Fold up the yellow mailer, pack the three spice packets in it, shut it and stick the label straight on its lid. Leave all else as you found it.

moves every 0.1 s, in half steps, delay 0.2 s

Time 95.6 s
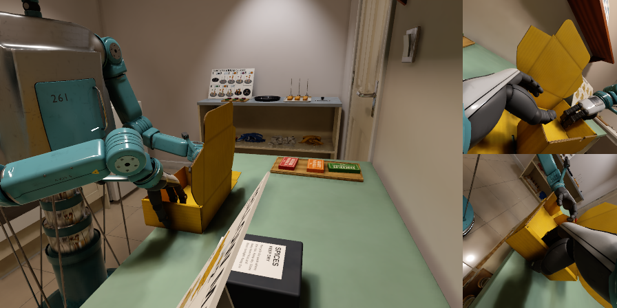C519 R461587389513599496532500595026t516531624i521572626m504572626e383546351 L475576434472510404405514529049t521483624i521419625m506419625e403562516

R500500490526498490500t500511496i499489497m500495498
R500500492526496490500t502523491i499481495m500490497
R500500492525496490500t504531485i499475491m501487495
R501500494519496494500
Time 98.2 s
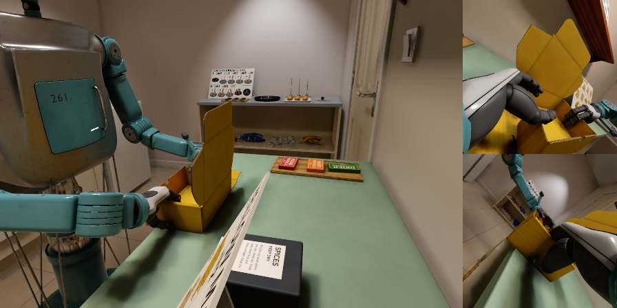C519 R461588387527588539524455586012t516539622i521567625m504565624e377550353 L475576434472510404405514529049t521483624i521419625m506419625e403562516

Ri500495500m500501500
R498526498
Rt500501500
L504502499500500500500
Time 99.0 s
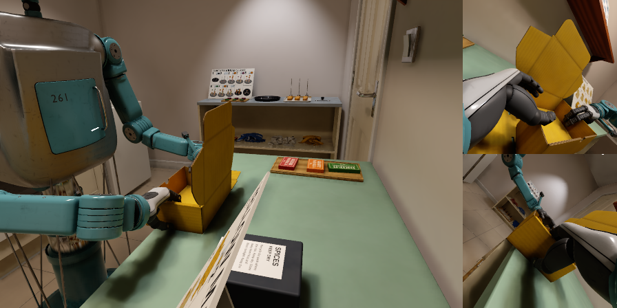C519 R461589387527587540523454585016t515537623i521570625m504566624e377550353 L476576434472511405405514529051t519485624i521419625m505420625e404562516

hold
hold
L502504498
L502502500
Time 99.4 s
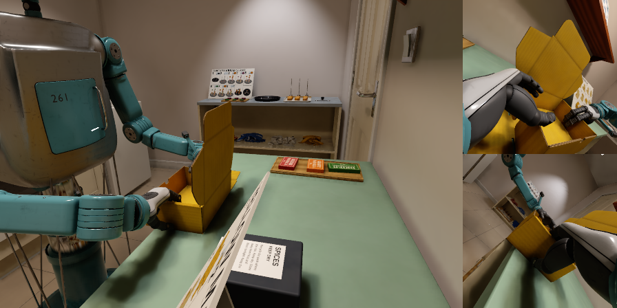C519 R461589387527587540523453585016t515537623i521570625m504566624e377550353 L476575434472511405405514529052t518486624i521419625m504419625e404562516

hold
hold
L502502498
hold
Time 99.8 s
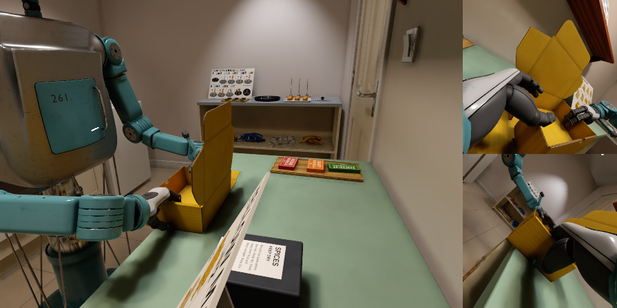C519 R461589387528587540523453585016t515537623i521570625m504566624e377550353 L476575434472511405405514529052t517486624i521419625m504419625e404562516

R496516499t500501500i500496499 Lm500499500
R495500497t500501500i500499500 Lt498502500i500498500m500498500
R497480497t500499500i500501500m500501500 Lt498504500i500496500m500496500
R498458498t500499500i500503500m500502500 Lt498504500i500496500
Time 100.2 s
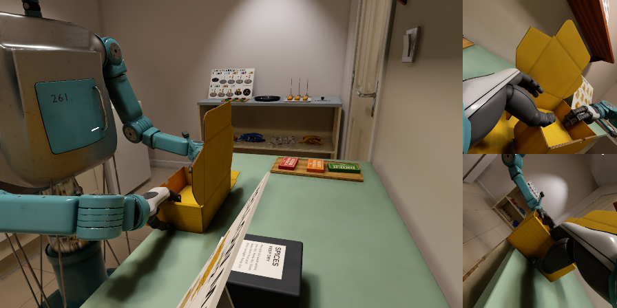C519 R461589387527588540523454586016t515536623i521569625m504566624e377550353 L476575434472511405405514529053t517487624i521419625m504419625e404562516

R498438498t500498500i500504500m500503500 Lt498504500
R496422493t500497500i500504500m500503500 Lt498504500m500499500
R502428500493502506500t500487501i500508501m500508501 L499496504500500502500t497504500
R512458526478510519500t500481501i500512500m500513501 L496480511501502504500
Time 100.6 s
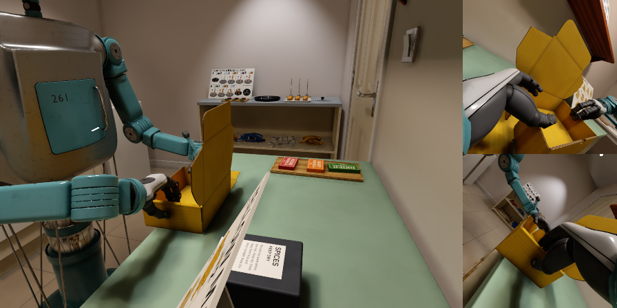C519 R461578387527588540523454586021t515534623i521572625m504569624e376549351 L476575434472511405405514529060t517490625i521415625m504415625e404562516

R523482550465514528500t500477501i500515500m500517501 L502466536511506502500
R528492559460516531500t501481500i500513499m500514500 L513464579532512497500t500499500
R527500556462518531500i500506500m500507500 L522466610548518493500
R523514550469516525500i500501500 L523472620553522490500t501499500
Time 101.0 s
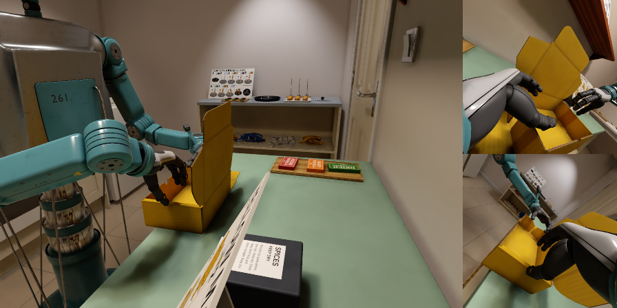C519 R463570392516596522535474590058t515513624i521587626m504585626e381545348 L476571439469517406406511533063t514493625i521415625m504415625e404561522

R520532543479510517500i500498500 L512488616551524482500t501499500
R517554537490504508500 L491514608545528472500
R513568532 L473536600538532461500
R510570528 L463550590532534452500
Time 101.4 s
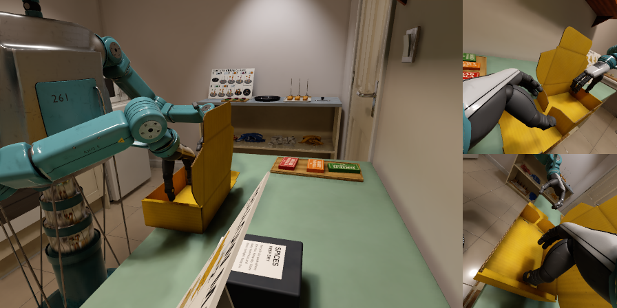C519 R468575402500600501545499589070t515505624i521590625m504589625e393541354 L479568465460553425414505550062t515492625i521415625m504415625e415546546

R509564521 L463554584528536449500
R504558509 L465552582528538451500
R501542504 L467550581528536451500
R498524498 L469544581528536449500
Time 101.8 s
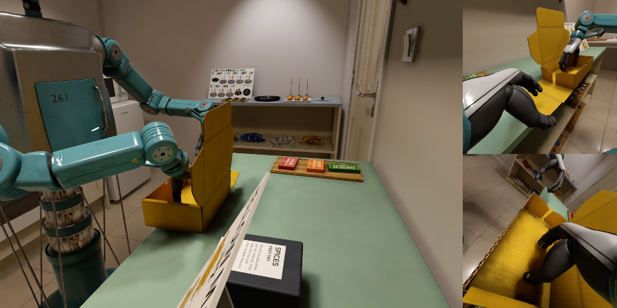C519 R470589407499600500545500589069t515505624i521589625m504589625e395544361 L472580485468581450433518572062t515492625i521415625m504415625e410540556

Rt499501501m500502501 L474540577529536448500
Ri500501500m499503501 L477536573530536450500
L480528558524530460500
Rm499504501 L490514531512516479500e485484516
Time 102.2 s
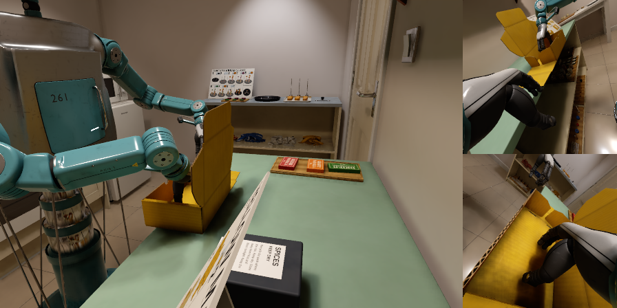C519 R470590407501600500545499589070t516503624i521588625m505587625e395544362 L467589503493596475462521590062t515492625i521415625m504415625e401535563

Rm499505501
Rt499502500
hold
Rm499506501 Li500493501m500485501
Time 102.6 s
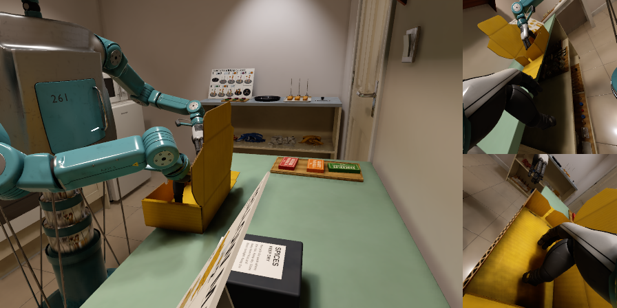C519 R470590407500600500545500589069t515504624i521589625m504587625e395545362 L465592509504598482475518595062t515492625i521415625m504415625e396532567

R497524497i500502500 Li501484499m500481500
Ri500502501 Li502482497m500481499
Rm499507502 Li502482495m501481496
Li502482494m501481495
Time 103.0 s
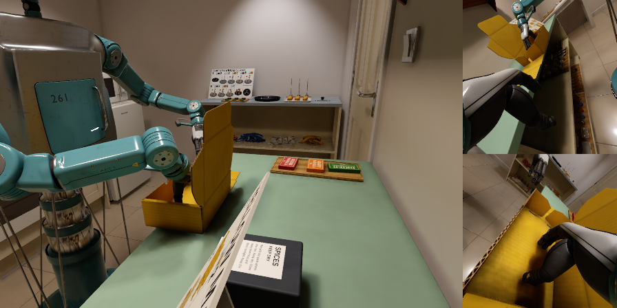C519 R470590407501600500545500589070t515504624i521589625m504588625e395545362 L465592509504598482475518595076t515492625i522403625m504399626e397532567

R497524497i500502500m500506501 Li502483493m500482494
Li502485492m500482492
Ri500502499 Li501488492m500483491
Li501489492m500487493
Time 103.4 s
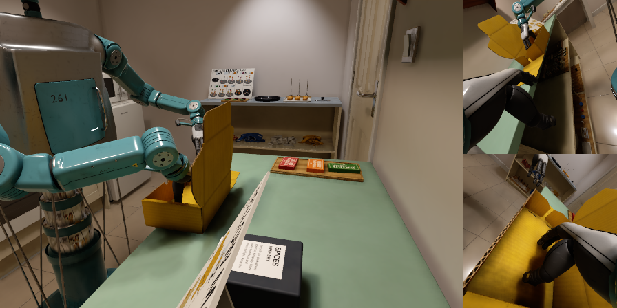C519 R470590407501600501545499589070t516504624i521589626m504589625e395545362 L465592509504598482474518595096t515492625i524380617m505375620e397532567

Rm499507501 Li501489491m500491495
Rt498502501i500499500 Li501490491m500493496
Li501491491m500494496
Li501493492m500494496
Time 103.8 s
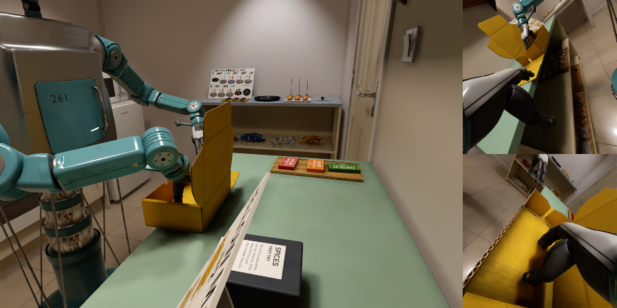C519 R470590407501600500546499589071t516504624i521591625m504589625e395545362 L465592509504598482474518595096t515492625i526365606m505358611e397532567

Rt498502500 Lm500495497
Rt499501500i500498500m500502501 Lm500495497
Rt499506500i500495500m500499500 Lm500495496
Rt500511500i500492500m500497500 Lm500497497
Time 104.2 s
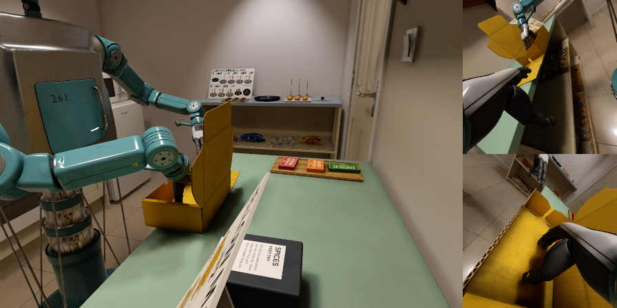C519 R470590407501600500545500589070t516504625i521590625m504589625e395545362 L465592509504598482474518595096t515492625i527357597m504350606e397532567

Rt500510500i500495500
Rt500508500i500497500m500499500
Rt499506500i500498500
Rt499504500i500500501m500500501 L504506499
L502536502
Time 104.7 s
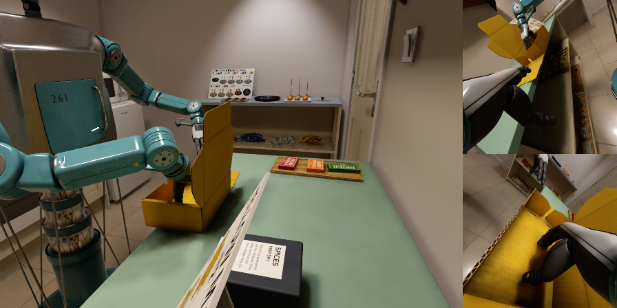C519 R470590407501600500545500589069t516503624i521587625m504588625e395545362 L465592509504598482474518595096t515492625i527357597m504347602e397532567

Rt499503500i500501500 L500570500500498500500
L498578484500496500500
Rt499502500m500501500 L499562467
L499516459
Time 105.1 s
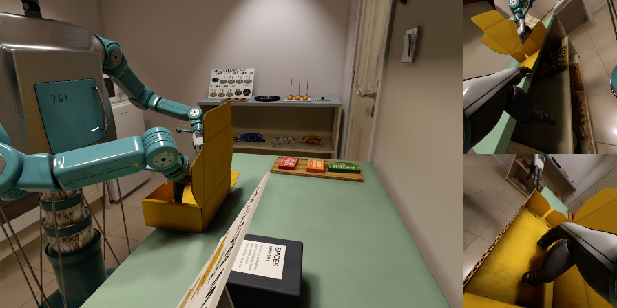C519 R470590407501600501545499589069t516503624i521587626m504588625e395545362 L465601509504598482473518595096t515492625i527357597m504346602e396535564

L501468459500500498500
L502434463496500499500
L505420466494502499500m500500499
Ri500501500 L515422458491504498500
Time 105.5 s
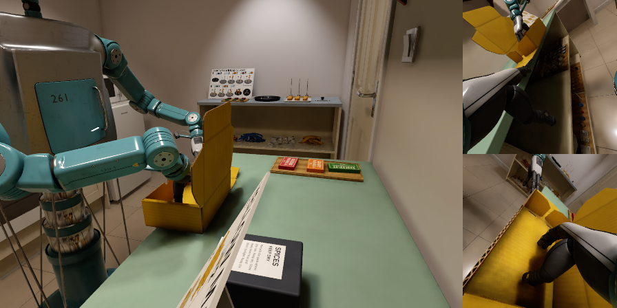C519 R470590407501600501545499589070t516503624i521587625m504588625e395545362 L464601501505598482473519594096t515492625i527357597m504347602e397539561

L527428445489506496500m500499497
L530440432487508499500m500498498
L527450420487510499500i499497497m500499500
L523462411487510497500i499496495m500500501
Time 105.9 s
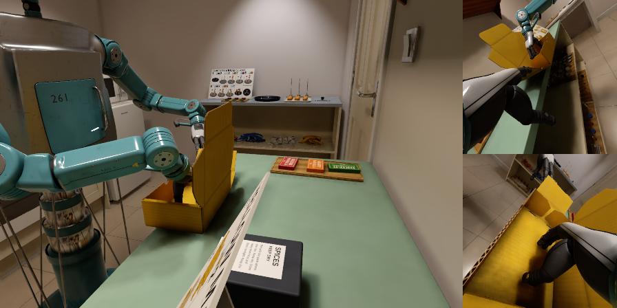C519 R470590407501600501546499589070t516503624i521587625m504588625e395545362 L468585491506597476476525594096t515492625i527358598m504347601e401537562

L519474410487510497500i499496495
L511486438i500497496m500501501
L507496476i501499499
L503500495498500500500i502502502
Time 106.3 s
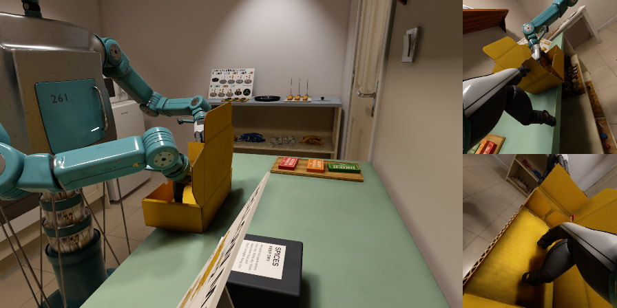C519 R470590407501600501546499589070t516503624i521587625m504588625e395545362 L472578472505594467484534593096t515492625i526354594m504346602e410542554

L502502500i503505505
Li503506507
Li502506506
L504500499500500500500t499495500i497515514m500526520
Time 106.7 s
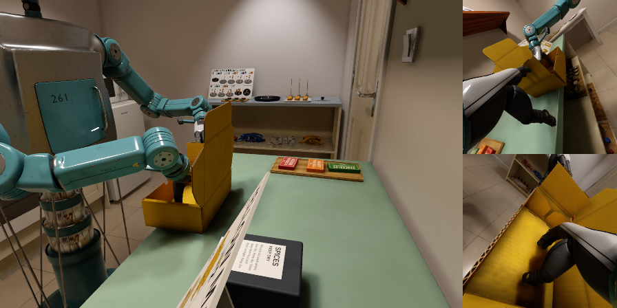C519 R470590407501600501546499589070t516503624i521587625m504588625e395545362 L472577471505594466484535592096t515492625i528358597m504347602e412543552

L506496490493502497500t499497500i492556525m500584519
L510488481487504495500t497499500i493551521m500583510
L513484475482506494500t500502500i496542508m500540499
L512484473482506494500t498501500i498523500m500499501
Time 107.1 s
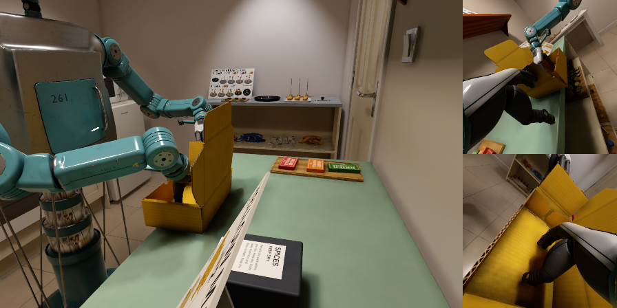C519 R470590407501600501546499589070t516503624i521587625m504588625e395545362 L473577470506593462485538591072t514488625i523396623m504406627e412544552

L513486475483506496500t500500499i499515499m500489504
L513484475482506494500t502500499i500501500m500492501
L515484474482506494500i501492501m500494501
L512484473482506494500i501490501m501496500
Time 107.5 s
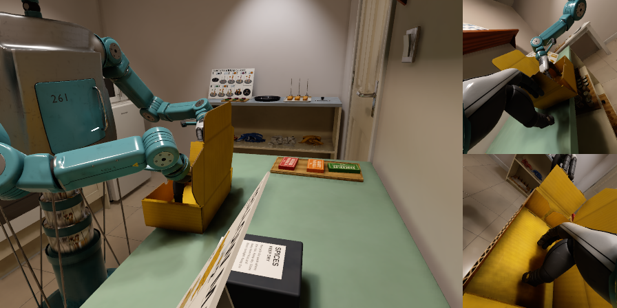C519 R470590407501600501546499589070t516503624i521587625m504588625e395545362 L475573464508586450491550586049t513488625i520429625m504420625e412547547

L512484473482508494500
L512486473482506494500
L510494463480506492500
L504502454479508488500m500501500
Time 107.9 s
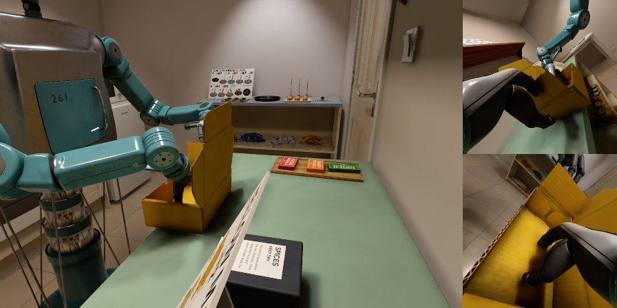C519 R470590407501600501545499589070t516503624i521587625m504588625e395545362 L477568458509578439498562579057t515489624i521419626m505416625e414550541

L501504451480508486500i500498499
L501508451482506485500m499502500
L501514459485506489500
L501520469490506492500i500497500
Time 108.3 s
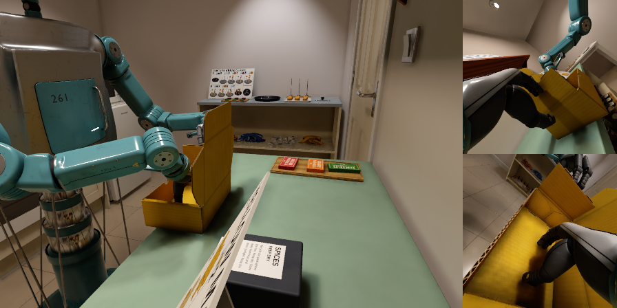C519 R470590407501600501545499589070t516503624i521587625m504588625e395545362 L478568449512568427508572569056t515489624i521420625m505417625e415554532

L501522475493506495500i500496501
L499522478495506497500
L500516484497504497500
hold
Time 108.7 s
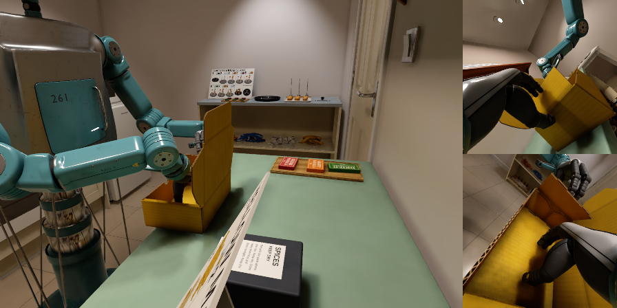C519 R470590407501600501546499589070t516503624i521587625m504588625e395545362 L478571442512561421515577562057t515489624i521417625m504417625e415557524

L502504498
hold
L502504498502500502500t500497500i500501500m500502500
L501506494518504498500t500492500i500507500m500508500
L500510490537508492500t500488500i500511500m500512500
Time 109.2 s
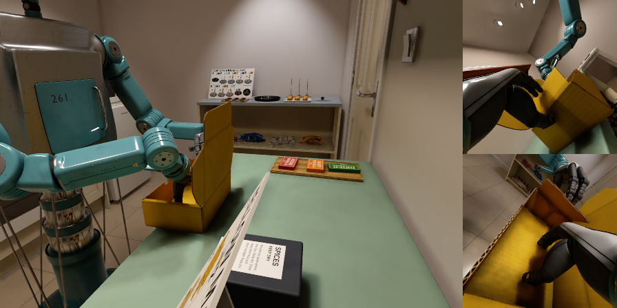C519 R470590407501600501546499589070t516503624i521587625m504588625e395545362 L478572441512560421517578561057t515489624i521416626m504417625e416557522

L499512488549510489500t500496500i500512500m500505500
L499514486549510489500t500502500i501507500m500502500
L497516486549510489500t500496499i500501499m500500499
L497516488549508489500
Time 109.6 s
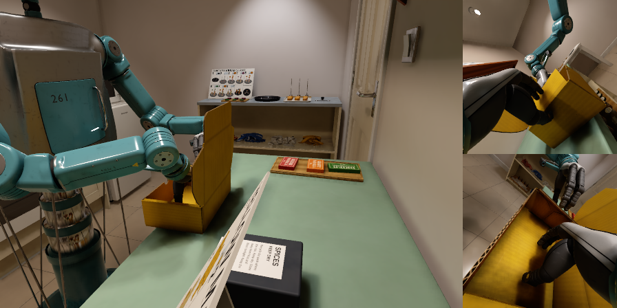C519 R470590407501600500545499589070t516503624i521587625m504588625e395545362 L477574440512575435523561575041t515481624i521423626m504427625e421554525

L500514492549500491500t501493499i500502499m500503499
L500514492549492489500t501495500
L503514493549488489500
L505514495547488490500t501496500i500502500m500502500
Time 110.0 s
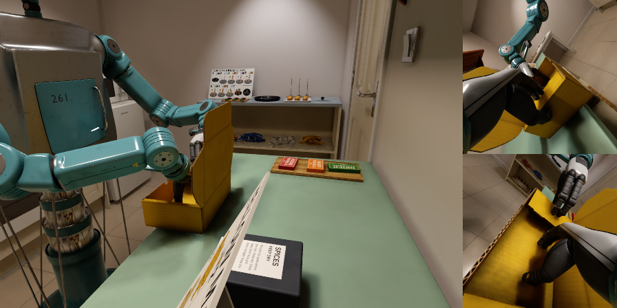C519 R470590407501600500545499589070t516503624i521587625m504588625e395545362 L477577439516592465530529591038t515479623i520424625m504428624e430548526

L504524499538490496500
L502534502530494506500
L499542504525496511500
L498540502521496512500
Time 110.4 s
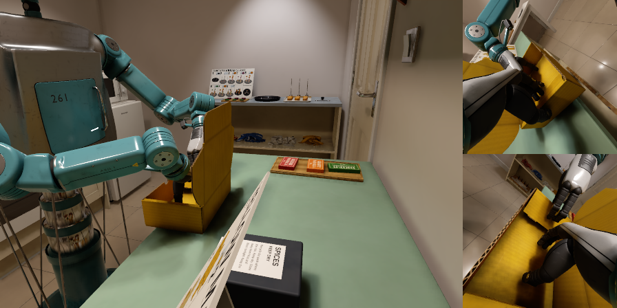C519 R470590407501600500546499589070t516503624i521587625m504589625e395545362 L477580439525597497524497597032t515476624i521427625m504430624e436545521

L498526502514498509500
Lt500498500i500502500m500503500
hold
Lt500498500i500502500
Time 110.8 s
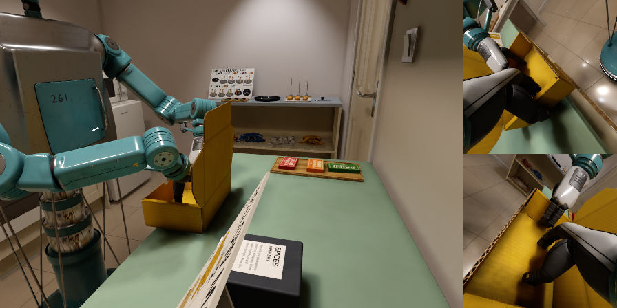C519 R470590407501600501545499589070t516503624i521587625m504588625e395545362 L476587440517598513522484596031t516474623i521427625m504430624e438544515

Lt500498500i500502500m501504500
R502502500500500500500 L502502500
Li500502500
Ri500501500 Lt500497500
Lt500495499i500503500m500504500
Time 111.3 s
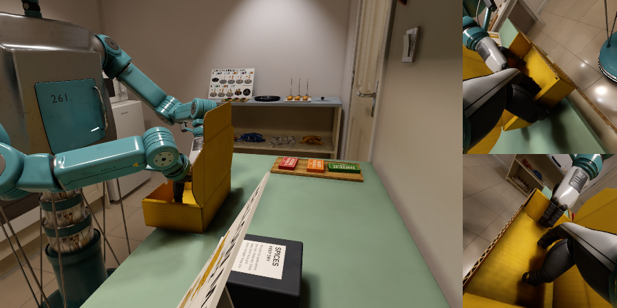C519 R470590407500600500545500589069t516504624i521588625m504589625e395545362 L476587440517598513522483596027t516472624i521430625m504431625e438544515

Lt500493498i500504499m500505499
Lt500492498i500505499m500506499
R498508498 Lt500493499i500504500
R495520497500500502500 L502502502502498500500t500496499i500501500m500505499
R495524495 Lt500498500
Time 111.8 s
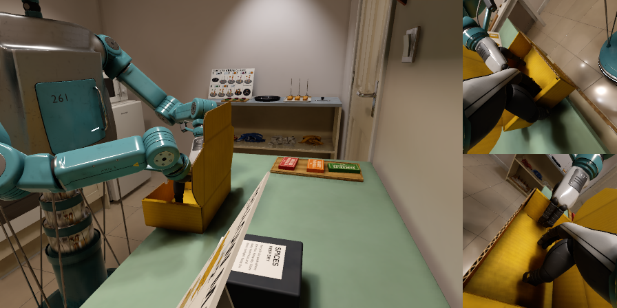C519 R471590407501600500546499589069t515504624i521588625m504589625e395545362 L476587440517598513523484596026t516472624i521432625m504432625e438544515

R495524495498500502500 Lt500499500i500499500m500504499
Lt500499500
Lt500500499
Lt500501500i500499500m500503499
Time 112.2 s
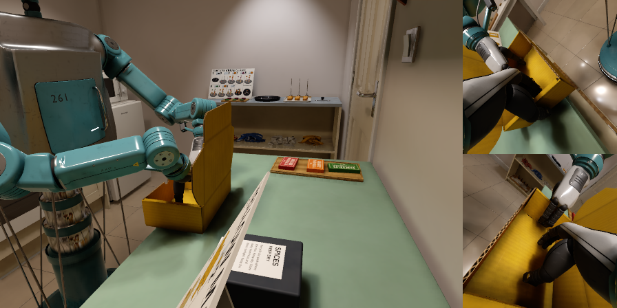C519 R471590407501600500546500589070t515504624i521589625m504589625e395545362 L476587440517598513522483596027t515473624i521431625m504432626e438544515

L504502501498500500500t501491498i500505499m500506498
L509502502494502501500t502482495i500510497m500509497
L509502502492502502500t501484495
L510502500492502502500t501484495i500509497m500510497
L511502502486502503500t500484495i500509498
L511502506479502505500t500483495i499510498
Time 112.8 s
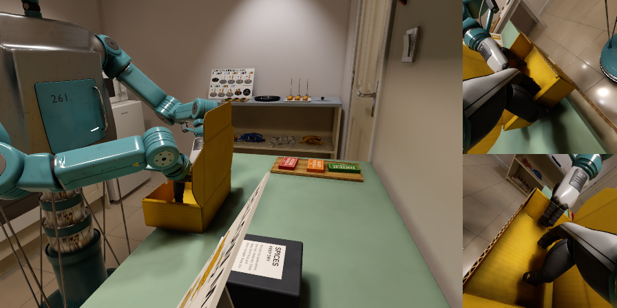C519 R471590407501600500546500589070t515504624i521589625m504589625e395545362 L476587440516598510523486596023t516470623i521433624m504433625e438544516

L510502508473504506500t500482495m501510497
L510502508473504506500t500482494i499512496m501511496
L512502508473502506500t500482494i500513496m501512496
L509502504471502507500i500514496m500512496
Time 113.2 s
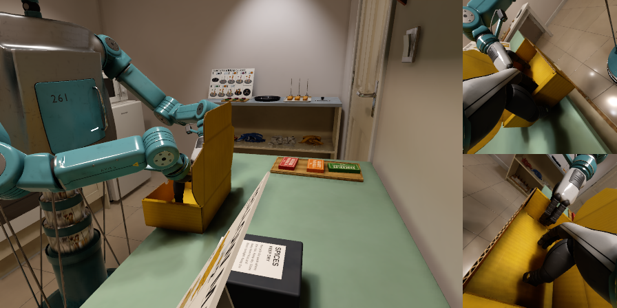C519 R471590407501600500546500589070t515504624i521589625m504589625e395545362 L477587441513599496526501597019t517467623i521434625m504434625e436545519

L509500504471502507500t499484494m500512495
L509500502471504507500t499484494i499512496m500511496
L506498499475504506500t499483494i499509497
L505498497482502504500t499483493i499511496m500509496
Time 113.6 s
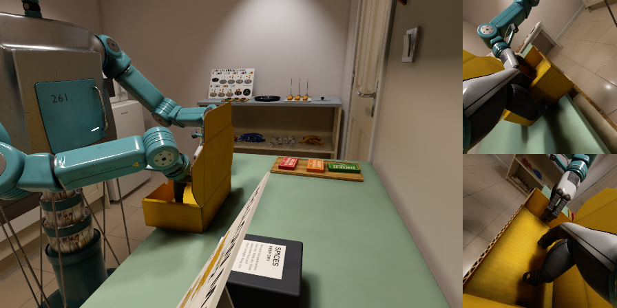C519 R471590407501600500546500589070t515504624i521589625m504589625e395545362 L478587442507597477527520594005t518461621i521442623m504441624e432547523

L505498497480502504500t499481492i500513495m500511495
L506496499471504507500t499480492i500514494
L508496498473502506500t499480491i500515494m501512495
Lt500478490m501512494
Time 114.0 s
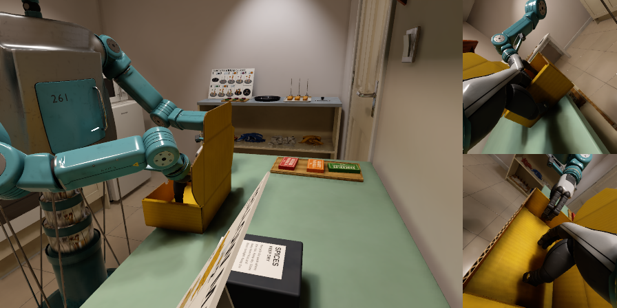C519 R471590407501600500546499589070t515504624i521589625m504589625e395545362 L478587443503593463529535589004t517460621i521441624m504441625e430548523

L505496497492500500500t500476489
L505496497
Lt499475488i498516493
L505500497t498480491i498512495m500510494
